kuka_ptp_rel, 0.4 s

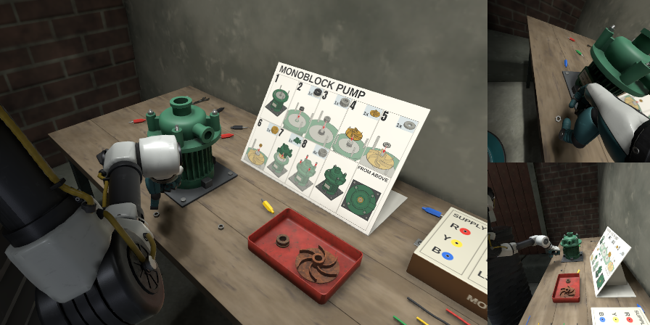R joints -21 24 111 25 -49 12, 342 -304 50, 1 17 -99, 100 -2 0, 13, tips 18 27 106, 18 67 108, 6 43 74, -10 40 66, -21 39 60. Torso joints 443. Base. Camera -315 -439 592, 82 -9 -57, -12 -99 -1

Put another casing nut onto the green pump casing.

PTP_REL {A1 0.92, A2 -1.14, A3 -1.89, A4 0.57, A5 0.19, A6 -1.46}
